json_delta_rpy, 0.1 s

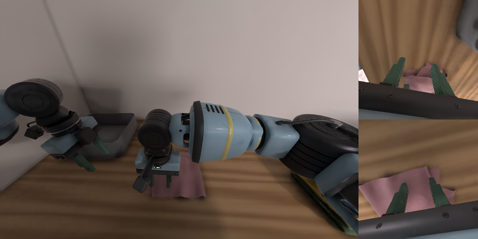R 476 60 823, 4 6 -100, 3 100 6, 42. L 505 250 894, 8 -21 -98, 98 -16 12, 51. Base. Head 0 30. Camera 249 0 1181, 87 0 -50, 0 -100 0

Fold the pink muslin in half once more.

{}
